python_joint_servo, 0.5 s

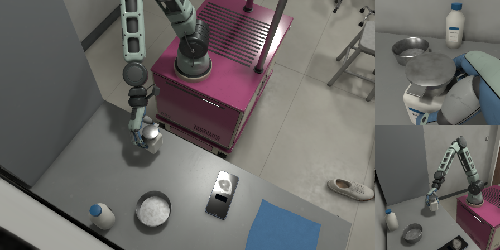R joints -112 -25 -99 127 57 2 -35, 806 49 887, 7 65 -76, 99 -11 1, 51, tips 12 8 105, 18 72 105, 3 72 105, -10 72 102, -23 68 91. Camera 1148 352 1766, -44 -22 -87, -48 88 2
arm.servo_j([-1.961, -0.429, -1.732, 2.216, 0.997, 0.036, -0.608])
arm.gripper.move(0.051)
arm.move_thumb(0.012, 0.008, 0.105)
arm.move_index(0.018, 0.072, 0.105)
arm.move_middle(0.003, 0.072, 0.105)
arm.move_ring(-0.010, 0.072, 0.102)
arm.move_little(-0.023, 0.068, 0.091)

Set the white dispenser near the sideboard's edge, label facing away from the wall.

arm.servo_j([-2.008, -0.559, -1.773, 2.231, 0.904, 0.047, -0.693])
arm.gripper.move(0.036)
arm.move_thumb(0.014, 0.032, 0.100)
arm.move_index(0.017, 0.059, 0.104)
arm.move_middle(0.003, 0.066, 0.104)
arm.move_ring(-0.010, 0.068, 0.102)
